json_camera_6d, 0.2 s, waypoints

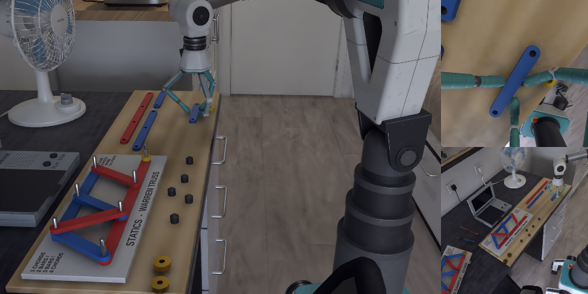R -66 -75 1324, 0 90 44, 100 3 -5, 31, tips 0 -22 168, 19 11 168, -19 11 167. Base. Camera 513, 0 -90 -44
{"arm": {"position": [-0.066, -0.075, 1.324], "rotation": [0.059, -0.442, 0.895, 0.998, 0.025, -0.053], "gripper": 0.031, "thumb": [0.000, -0.022, 0.168], "index": [0.019, 0.011, 0.168], "middle": [-0.019, 0.011, 0.167]}, "base": [0.000, 0.000, 0.000]}

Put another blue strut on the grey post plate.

{"arm": {"position": [-0.066, -0.071, 1.326], "rotation": [0.059, -0.441, 0.895, 0.998, 0.026, -0.053], "gripper": 0.031, "thumb": [0.000, -0.022, 0.167], "index": [0.018, 0.011, 0.167], "middle": [-0.019, 0.011, 0.167]}, "base": [0.000, 0.000, 0.000]}
